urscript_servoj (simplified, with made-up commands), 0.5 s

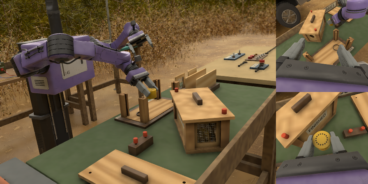R joints 108 16 68 104 22 101 79, 570 -32 182, 75 -21 -63, -27 -96 0, 46. L joints 139 111 65 142 90 64 -51, 414 241 326, 62 -63 -47, -79 -51 -35, 94. Torso joints 745. Base. Camera 1011 -995 528, -44 84 -31, 89 44 -8
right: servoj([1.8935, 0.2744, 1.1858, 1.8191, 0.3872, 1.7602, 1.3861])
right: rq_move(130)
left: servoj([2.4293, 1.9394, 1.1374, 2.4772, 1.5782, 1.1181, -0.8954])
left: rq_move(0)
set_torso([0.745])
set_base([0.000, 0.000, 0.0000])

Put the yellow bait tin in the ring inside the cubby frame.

right: servoj([1.9348, -0.1380, 1.2194, 1.6428, 0.4806, 2.1530, 1.5199])
right: rq_move(157)
left: servoj([2.4295, 1.9382, 1.1369, 2.4768, 1.5785, 1.1171, -0.8946])
set_base([0.000, 0.000, -0.0002])
